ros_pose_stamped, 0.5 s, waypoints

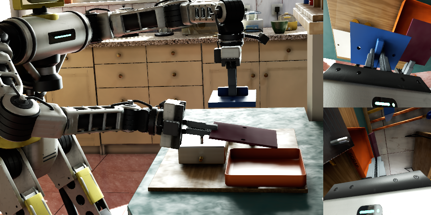R 583 -54 118, 94 30 -16, 15 5 99, 4. L 573 113 181, 0 0 -100, 31 -95 0, 16. Base. Camera 1087 -1208 469, -47 85 -22, 88 47 -6
right_pose: {position: {x: 0.5828, y: -0.0543, z: 0.1176}, orientation: {x: 0.449, y: 0.615, z: 0.524, w: 0.381}}
right_gripper: {position: 0.0038}
left_pose: {position: {x: 0.5733, y: 0.1129, z: 0.1813}, orientation: {x: -0.988, y: -0.156, z: 0.000, w: 0.001}}
left_gripper: {position: 0.0155}
base: {forward: 0.0000, left: 0.0000, turn_left: 0.000}

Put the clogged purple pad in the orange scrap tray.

right_pose: {position: {x: 0.6418, y: -0.0467, z: 0.0857}, orientation: {x: 0.483, y: 0.663, z: 0.462, w: 0.337}}
right_gripper: {position: 0.0000}
left_pose: {position: {x: 0.5729, y: 0.1134, z: 0.1827}, orientation: {x: -0.987, y: -0.158, z: 0.001, w: -0.001}}
left_gripper: {position: 0.0000}
base: {forward: 0.0001, left: 0.0000, turn_left: 0.000}
